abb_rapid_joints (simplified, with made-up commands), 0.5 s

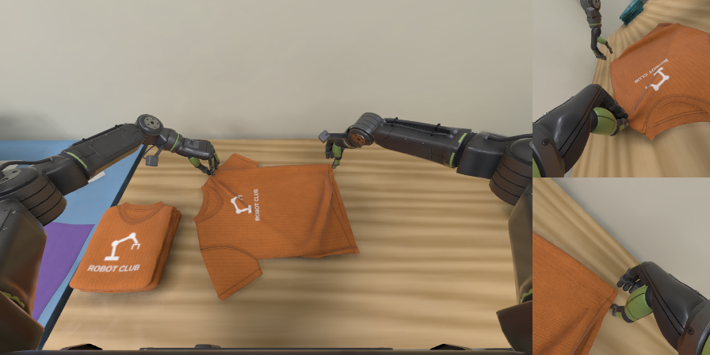R joints 86 39 -107 75 67 -44 44, 625 -233 60, -7 -2 -100, 99 11 -7, 36, tips 15 21 125, 20 72 126, 4 72 125, -13 72 122, -27 75 109. L joints 72 39 -85 58 129 -61 -80, 567 185 63, 2 -17 -98, -13 98 -18, 0, tips 13 -38 125, 18 -51 126, 3 -48 126, -12 -47 121, -27 -49 109. Torso joints 428. Base. Head 0 50. Camera 102 0 592, 64 0 -77, 0 -100 0
T_ROB_R: MoveAbsJ [85.7,38.8,-106.6,74.9,67.5,-43.8,43.5], v10, fine, tool0;
T_ROB_R: g_MoveTo 36.3;
T_ROB_R: Set_thumb [15.0,20.8,124.6];
T_ROB_R: Set_index [20.5,72.2,125.6];
T_ROB_R: Set_middle [3.6,72.1,124.8];
T_ROB_R: Set_ring [-12.7,72.4,121.9];
T_ROB_R: Set_little [-27.4,74.8,109.3];
T_ROB_L: MoveAbsJ [71.9,38.6,-85.0,58.3,129.1,-61.4,-80.3], v10, fine, tool0;
T_ROB_L: g_MoveTo 0.0;
T_ROB_L: Set_thumb [13.4,-37.6,125.2];
T_ROB_L: Set_index [18.3,-50.8,125.6];
T_ROB_L: Set_middle [2.9,-48.1,125.6];
T_ROB_L: Set_ring [-12.4,-46.9,121.5];
T_ROB_L: Set_little [-27.5,-48.7,109.0];
Set_torso [427.9];
Set_base [0.0,0.0,0.0];
Set_head [0.0,50.0];

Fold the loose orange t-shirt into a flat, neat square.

T_ROB_R: MoveAbsJ [83.5,35.8,-106.3,70.6,67.0,-42.8,44.1], v50, fine, tool0;
T_ROB_R: g_MoveTo 36.0;
T_ROB_R: Set_thumb [14.9,21.0,124.6];
T_ROB_R: Set_index [20.4,72.4,125.6];
T_ROB_R: Set_middle [3.5,72.3,124.8];
T_ROB_R: Set_ring [-12.1,72.3,121.4];
T_ROB_R: Set_little [-27.8,75.2,108.8];
T_ROB_L: Set_thumb [17.8,-67.0,112.3];
T_ROB_L: Set_index [19.6,-33.6,118.7];
T_ROB_L: Set_middle [4.7,-39.8,120.9];
T_ROB_L: Set_little [-27.0,-49.4,108.9];
Set_head [0.1,50.0];
